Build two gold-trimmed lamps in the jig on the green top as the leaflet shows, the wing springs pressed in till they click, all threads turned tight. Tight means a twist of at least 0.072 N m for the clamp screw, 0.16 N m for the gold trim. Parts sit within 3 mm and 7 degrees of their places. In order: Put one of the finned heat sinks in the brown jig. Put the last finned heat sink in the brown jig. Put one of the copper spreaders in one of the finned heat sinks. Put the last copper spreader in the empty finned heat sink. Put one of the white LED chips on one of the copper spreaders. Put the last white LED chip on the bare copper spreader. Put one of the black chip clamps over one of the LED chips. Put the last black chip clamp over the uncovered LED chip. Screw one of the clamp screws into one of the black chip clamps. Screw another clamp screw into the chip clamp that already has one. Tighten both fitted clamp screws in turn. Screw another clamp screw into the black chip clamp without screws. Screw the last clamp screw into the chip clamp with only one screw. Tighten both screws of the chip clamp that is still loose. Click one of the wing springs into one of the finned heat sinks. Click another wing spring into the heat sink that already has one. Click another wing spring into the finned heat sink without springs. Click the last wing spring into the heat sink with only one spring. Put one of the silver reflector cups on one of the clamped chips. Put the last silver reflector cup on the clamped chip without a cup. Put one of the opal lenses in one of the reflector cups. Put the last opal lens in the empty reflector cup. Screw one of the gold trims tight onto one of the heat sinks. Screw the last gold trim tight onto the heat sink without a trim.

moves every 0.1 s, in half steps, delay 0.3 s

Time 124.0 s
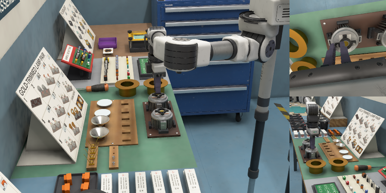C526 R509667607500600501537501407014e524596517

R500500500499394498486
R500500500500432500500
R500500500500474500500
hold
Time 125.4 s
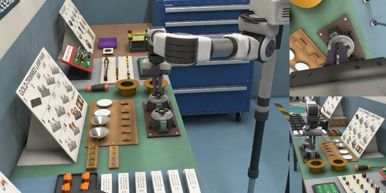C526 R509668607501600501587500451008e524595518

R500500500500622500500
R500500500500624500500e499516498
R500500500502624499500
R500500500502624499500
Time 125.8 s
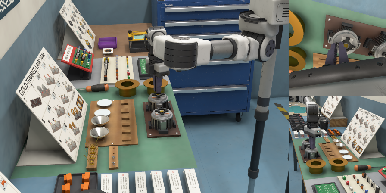C526 R510668607500600500528500404008e524597518

R500500500500624500500
R500500500501624502500
R500500500500622500500
R500500500500622500500e499514498
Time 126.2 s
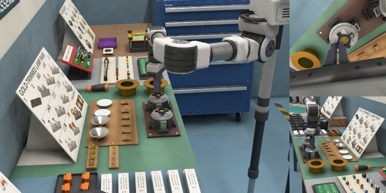C526 R510668607501600500442501419008e524599517

R500500500500622500500
R500500500502624499500
R498500501502624499500
R498502501500622500500
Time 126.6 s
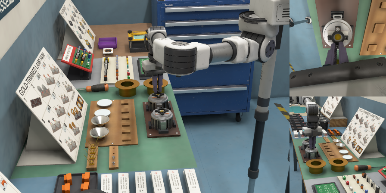C526 R510668607500600500400500506008e524602517

R500502500500622500500
R500502500500624500500e500514496
R500502500502624499500
R500502500502624499500
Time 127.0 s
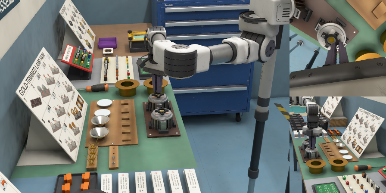C526 R510668607500600500442500581008e524602517

R500502500501622502500
R498502501501624502500
R498502501500624500500
R498502501500622500500
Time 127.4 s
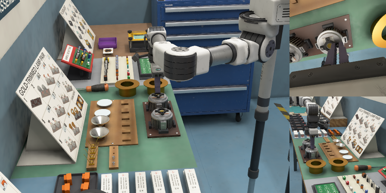C526 R510668606500600500527500596008e524604517

R499502503500614500510e498508501
R501502502502574499506
R501502502502530499500
R500502500
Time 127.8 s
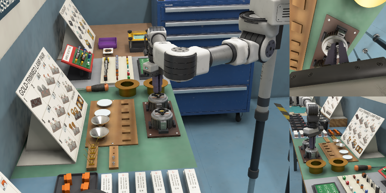C526 R510668606500600500587500549008e524605517

hold
hold
hold
hold
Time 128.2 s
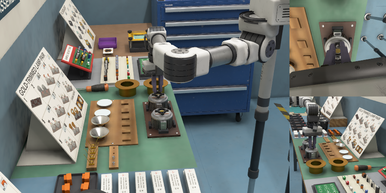C526 R510668607501600501596499528014e524605517

R500502500500452500500
R500502500500406500500
R500502500500386500500
R500502500500386500500e500498500
R500502500499386498500
R502502499499386498500
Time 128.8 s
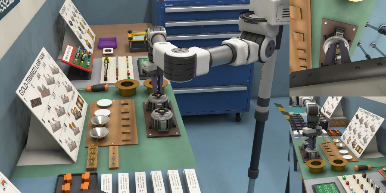C526 R509668607500600501576499565014e524604517

R502502499500386500500
R502502499500386500500e501502497
R500502500500384500500
R498502501500384500500
